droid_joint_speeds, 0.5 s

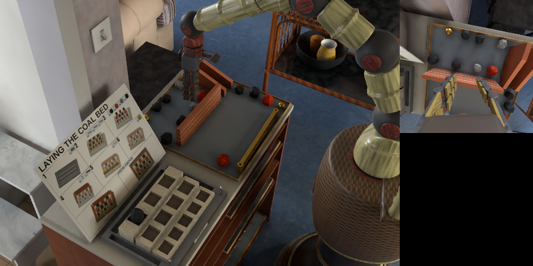R joints 13 28 24 75 1 54 -12, 685 -141 150, 0 1 -100, -2 -100 -1, 54. Torso joints 219. Base. Camera 297 1135 1369, 18 -65 -73, -96 -28 1

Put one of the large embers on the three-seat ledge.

[0.28, 0.21, 0.00, -0.16, 0.00, -0.05, -0.16, 0.59, 0.000, 0.000, 0.000, 0.000]
